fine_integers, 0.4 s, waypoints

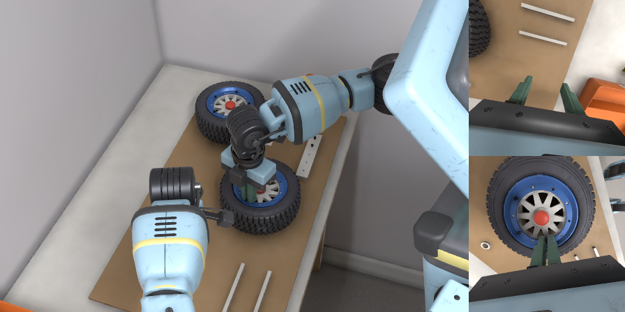R 540 17 90, 0 1 -100, -100 -2 0, 5. L 515 245 148, 0 0 -100, -33 94 1, 57. Base. Camera 43 627 1078, 45 -51 -74, -78 -63 -4
54044,1660,9013,-22332,21990,41,529,51461,24517,14819,5262,-30939,-88,5672,0,0,0

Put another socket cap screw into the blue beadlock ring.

54044,1660,9213,-22338,21998,50,2029,51484,24577,14803,5203,-30937,-122,5672,-8,-7,0
